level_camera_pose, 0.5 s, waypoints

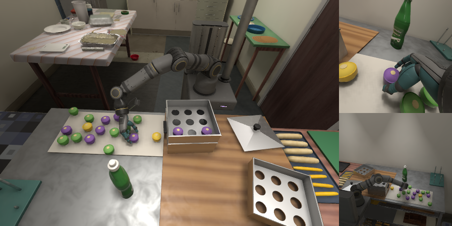R -150 635 435, 48 87 -15, -30 0 -95, 38, tips 13 5 104, 13 74 105, 5 37 62. Base. Camera 1554, 3 73 68, 100 -4 0
R463659359548587485470500405038t500500500i500500500m500500500 B500500500

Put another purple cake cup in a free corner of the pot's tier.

R463660359548587485470500405031t500505500i500495500
